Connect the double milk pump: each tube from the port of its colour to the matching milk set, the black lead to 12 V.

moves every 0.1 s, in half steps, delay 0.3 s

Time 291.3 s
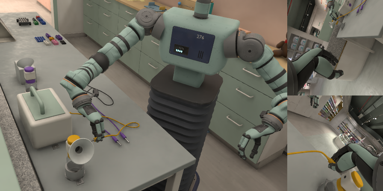C531 R478646418520595477560469426009t513528604i517550605m503549605e462621515 L601641408493594467593517531026t513480604i518442605m503441605e673626478

hold
hold
hold
hold
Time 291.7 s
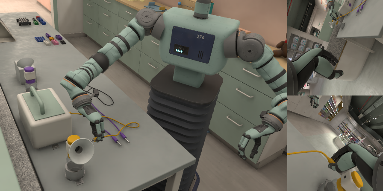C531 R478646418520595477560469426009t512528604i517550605m503549605e462621515 L601641408493594467593517531026t513480604i518442605m503441605e673626478

Rt500513495
hold
hold
Rt500515495
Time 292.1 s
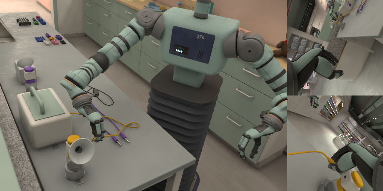C531 R478646418520595477560469426009t512528604i517550605m503549605e462621515 L601641408493594467593517531026t513480604i518442605m503441605e673626478

Rt500517494i500493497m501492496
Rt500519493i500491497m501491496
hold
Rt501521492i500490497m501490495
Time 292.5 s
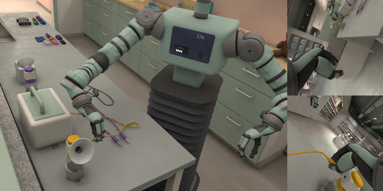C531 R478646418520595477560469426009t512528604i517550605m503549605e462621515 L601641408493594467593517531026t513480604i518442605m503441605e673626478

Rt501520492
Rt501518493i500492497
R493498499498500501500t500516494i500493497m501492496
R487498496t500513496i500495498
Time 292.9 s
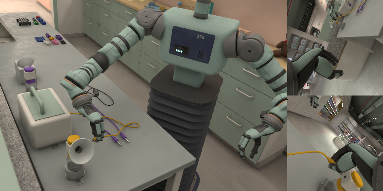C531 R478646418520595477560469426008t512528604i517550605m503549605e462621515 L601641408493594467593517531026t513480604i518442605m503441605e673626478

R487496496498500501500
R488496495499500503500
R489496496t500514495
R490498498
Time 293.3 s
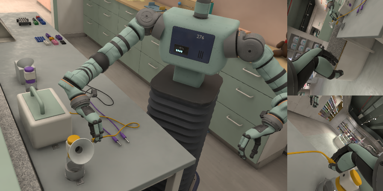C531 R476646417520595476560469426009t512528604i518550605m503549605e462621514 L601641408493594467593517531026t513480604i518442605m503441605e673626478

R492496497
R492496497t501516494i500494498
Rt501517494i500493498m501491496
Ri500492498
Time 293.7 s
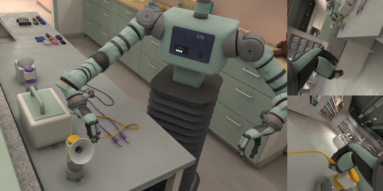C531 R474646416519595476560469426009t512528604i518550605m503549605e462619513 L601641408493594467593517531026t513480604i518442605m503441605e673626478

hold
hold
Rt500515495i499494498m500492496
Rt500513496i499495498m500493497
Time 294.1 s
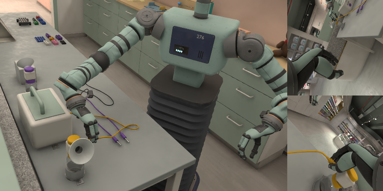C531 R473646415519595476561469427009t512528604i518550606m504549605e462619512 L601641408493594467593517531026t513480604i518442605m503441605e673626478

Rt500511497i499496499
Ri500497499
Rt500510497
Rt500508497m500494497
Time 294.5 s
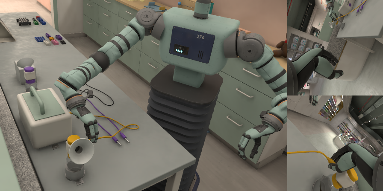C531 R473646415519595476560469426009t512528604i518550606m503549605e462619512 L601641408493594467593517531026t513480604i518442605m503441605e673626478

Rt500507498i500498499m500495498
hold
Rt500510497i499497499m501494497
Rt501513496i499494498m501493497
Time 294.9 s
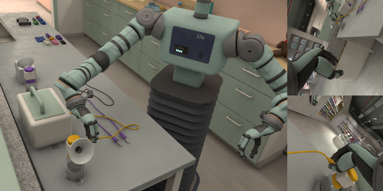C531 R473646415519595476560469427010t512527604i518550606m503549605e462619512 L601641408493594467593517531026t513480604i518442605m503441605e673626478

Rt501516494i499492497m501492496
Rt501517494
Rm500491496
Rt501518493i500491497
